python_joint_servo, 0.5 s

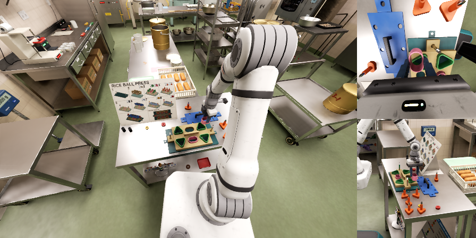R joints 1 27 120 0 33 -108, 512 -6 106, 1 0 -100, -95 -30 0, 37. Torso joints 560. Camera -1 153 735, 62 3 -78, 5 -100 0
arm.servo_j([0.011, 0.475, 2.086, -0.005, 0.574, -1.885])
arm.gripper.move(0.037)
torso.move(0.560)

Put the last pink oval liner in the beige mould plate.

arm.servo_j([-0.222, 0.472, 2.179, 0.003, 0.491, -1.609])
arm.gripper.move(0.034)
